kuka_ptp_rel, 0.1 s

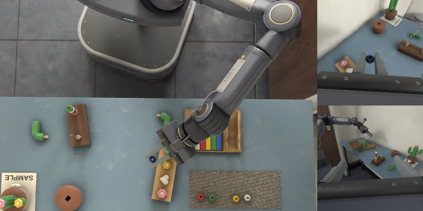R joints 92 12 48 102 50 97 50, 356 -315 277, 34 93 -11, 94 -33 11, 110. L joints 69 48 81 91 139 -37 -33, 595 299 174, 66 -49 -57, -60 -80 0, 19. Torso joints 391. Base. Camera 604 321 1434, -12 -5 -99, -34 94 0

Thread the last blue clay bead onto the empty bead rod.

L: PTP_REL {A1 -2.72, A2 -0.88, A3 -1.03, A4 0.72, A5 -0.62, A6 0.90, A7 2.23}
L: GRIP(14.2)
